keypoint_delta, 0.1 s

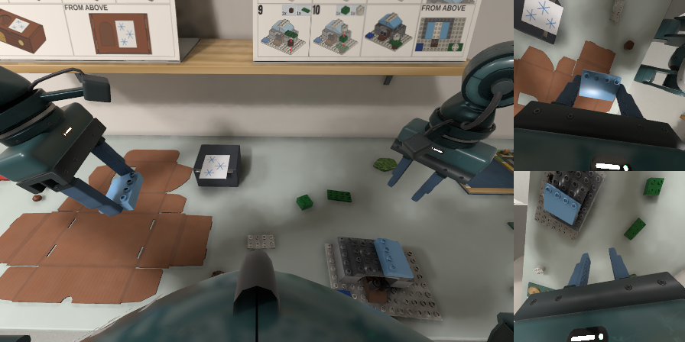R 290 297 247, 1 100 1, -63 0 77, 35. L -218 245 199, 28 96 4, 14 0 -99, 63. Base. Head 0 46. Camera 454, 0 72 70, 100 0 0

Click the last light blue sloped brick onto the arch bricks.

R500500500 L559503487498499508506499489 B500500500
